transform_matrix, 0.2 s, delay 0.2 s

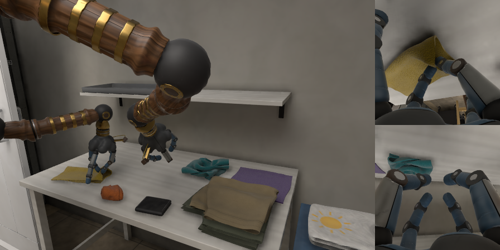R 691 -264 161, 66 12 -74, 39 79 47, 40, tips 0 -30 179, 30 0 179, 0 30 179, -30 0 179. L 636 68 45, -4 15 -99, 29 -95 -15, 2, tips 0 6 180, 116 0 176, 0 -16 178, -116 0 177. Base. Camera -153 -836 545, 85 46 -25, 47 -88 -3
right matrix: -0.638 0.391 0.663 0.691 0.603 0.789 0.115 -0.264 -0.478 0.474 -0.740 0.161; gripper: 0.040; thumb: 0.000 -0.030 0.179; index: 0.030 0.000 0.179; middle: 0.000 0.030 0.179; ring: -0.030 0.000 0.179
left matrix: 0.957 0.288 -0.043 0.636 0.291 -0.945 0.147 0.068 0.001 -0.153 -0.988 0.045; gripper: 0.002; thumb: 0.000 0.006 0.180; index: 0.116 0.000 0.176; middle: 0.000 -0.016 0.178; ring: -0.116 0.000 0.177
base: 0.000 0.000 0.000

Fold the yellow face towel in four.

right matrix: -0.638 0.391 0.663 0.691 0.603 0.789 0.116 -0.264 -0.478 0.474 -0.740 0.161; gripper: 0.041
left matrix: 0.959 0.279 -0.054 0.640 0.284 -0.941 0.182 0.057 0.001 -0.190 -0.982 0.034; gripper: 0.000; thumb: 0.000 -0.009 0.170; index: 0.117 0.000 0.176; middle: 0.000 0.003 0.169; ring: -0.115 0.000 0.177
